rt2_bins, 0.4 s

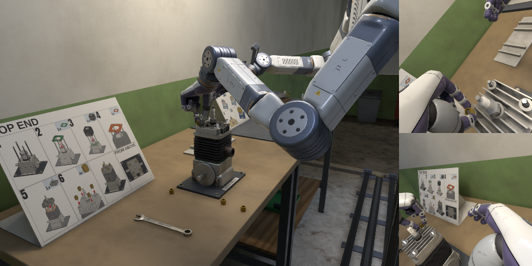R 490 -161 252, -7 82 -57, 100 9 0, 96, tips 15 -20 119, 21 114 120, 4 115 121, -13 115 118, -28 112 97. L 539 41 213, 5 -3 -100, -77 64 -6, 2, tips 16 -35 124, 16 -59 126, 7 -45 70, -10 -41 62, -21 -40 56. Base. Camera 269 975 469, 26 -92 -29, -96 -28 0

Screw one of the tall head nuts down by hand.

0 128 128 128 128 128 128 0 128 128 128 128 128 128 128 128 128 128 128 128 128 128 128 128 128 128 128 128 128 255 127 126 127 130 129 127 128 128 128 128 128 128 128 128 128 128 128 128
